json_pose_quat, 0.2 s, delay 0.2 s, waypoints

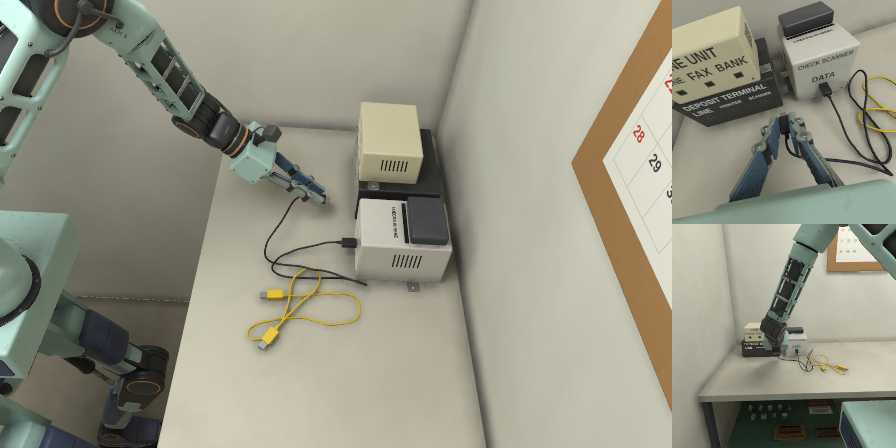R 523 306 936, 77 -3 -63, -3 -100 0, 17. Base. Camera 515 -447 1720, 5 65 -76, 100 0 7
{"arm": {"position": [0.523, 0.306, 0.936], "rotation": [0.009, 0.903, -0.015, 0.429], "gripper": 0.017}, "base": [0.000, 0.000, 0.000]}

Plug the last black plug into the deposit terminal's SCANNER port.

{"arm": {"position": [0.556, 0.342, 0.916], "rotation": [-0.001, 0.903, -0.003, 0.431], "gripper": 0.001}}
